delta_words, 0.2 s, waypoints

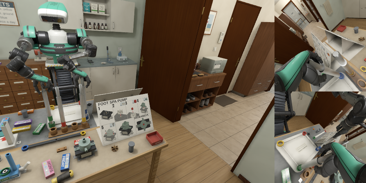R -582 454 827, 0 100 0, 70 0 71, 38, tips 15 20 124, 24 73 125, 6 73 126, -10 40 66, -22 39 60. L -368 452 944, 0 100 0, -94 0 -33, 38, tips 15 -20 124, 23 -73 125, 6 -73 125, -10 -40 66, -21 -39 59. Base. Camera 772, 4 44 90, 100 -8 0

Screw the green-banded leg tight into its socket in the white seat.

R up 1 near 2 close 9t500503501i500495500m500494500r500500500l500500500 L right 1 up 1 near 2 close 9t500496500i500505500m500505500r500500500l500500500 B500500500
